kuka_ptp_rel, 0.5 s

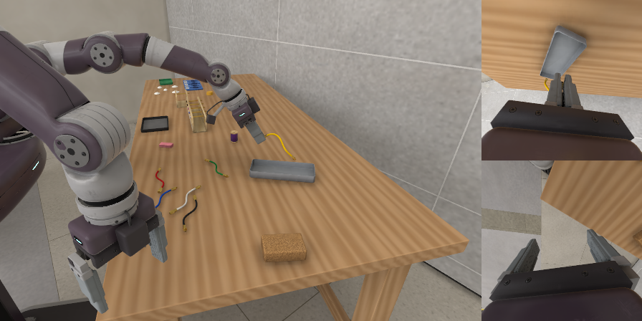R joints 18 13 34 86 0 47 28, 441 -310 128, 0 0 -100, 71 70 0, 94. L joints -5 59 11 39 -1 40 -1, 739 135 126, 51 -3 -86, 9 100 2, 8. Torso joints 628. Camera 555 -620 480, 14 86 -49, 99 -17 -1

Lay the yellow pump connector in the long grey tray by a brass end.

R: PTP_REL {A1 -0.02, A2 0.06, A3 -0.02, A4 -0.06, A5 -0.01, A6 0.04, A7 0.02}
L: PTP_REL {A1 -0.20, A2 9.04, A3 -4.53, A4 -7.20, A5 0.42, A6 2.58, A7 0.07}
L: GRIP(6.4)
